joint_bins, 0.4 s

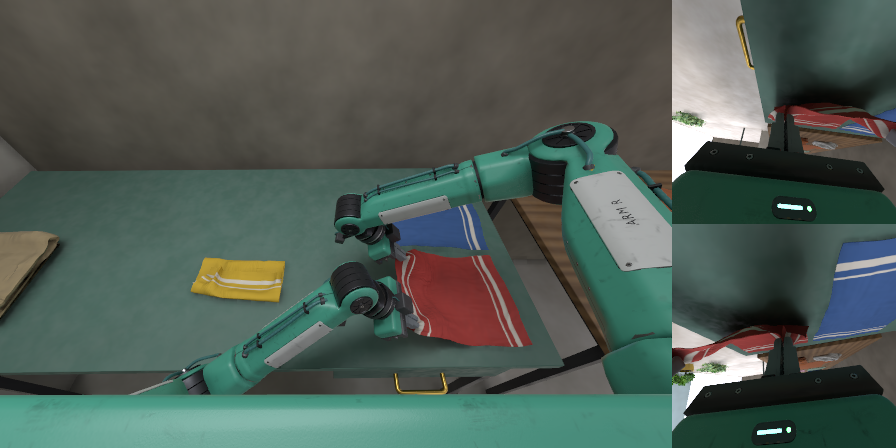R joints 88 17 -119 97 79 -101 -6, 521 -170 909, -1 -66 -76, 100 -2 1, 2. L joints 18 5 -57 115 37 -82 156, 346 -169 910, -1 -66 -75, 100 -3 1, 2. Torso joints 717. Base. Head 0 50. Camera 130 0 1504, 64 0 -77, 0 -100 0

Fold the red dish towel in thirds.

144 150 139 150 140 126 131 2 138 104 136 134 127 83 130 7 127 128 128 128 128 128
